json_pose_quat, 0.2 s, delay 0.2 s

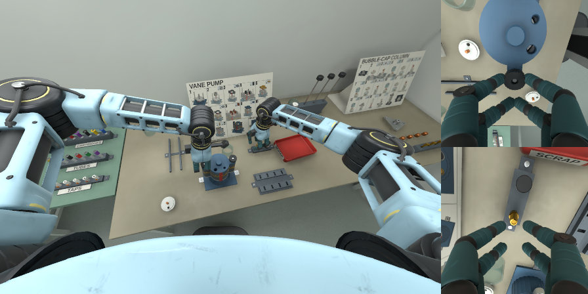R 527 -175 854, 0 0 -100, -89 -45 0, 22, tips 18 -19 131, 19 19 131, -19 19 131, -19 -20 131. L 372 75 948, -3 13 -99, -98 -22 0, 23, tips 19 20 131, 19 -20 131, -19 -6 126, -19 6 126. Base. Head 0 57. Camera 125 -2 1447, 54 0 -84, 0 -100 0
{"right": {"position": [0.527, -0.175, 0.854], "rotation": [0.001, -0.853, 0.523, 0.002], "gripper": 0.022, "thumb": [0.018, -0.019, 0.131], "index": [0.019, 0.019, 0.131], "middle": [-0.019, 0.019, 0.131], "ring": [-0.019, -0.020, 0.131]}, "left": {"position": [0.372, 0.075, 0.948], "rotation": [0.042, -0.779, 0.623, 0.055], "gripper": 0.023, "thumb": [0.019, 0.020, 0.131], "index": [0.019, -0.020, 0.131], "middle": [-0.019, -0.006, 0.126], "ring": [-0.019, 0.006, 0.126]}, "base": [0.000, 0.000, 0.000], "head": [-0.001, 0.995]}

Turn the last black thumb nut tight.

{"right": {"rotation": [0.000, -0.852, 0.523, 0.001], "thumb": [0.018, -0.019, 0.132], "middle": [-0.019, 0.020, 0.131]}, "left": {"position": [0.390, 0.070, 0.948], "rotation": [0.067, -0.307, 0.949, 0.021], "gripper": 0.008, "thumb": [0.019, 0.006, 0.126], "index": [0.021, 0.001, 0.123], "middle": [-0.019, 0.000, 0.123], "ring": [-0.019, 0.000, 0.123]}, "head": [-0.003, 0.996]}
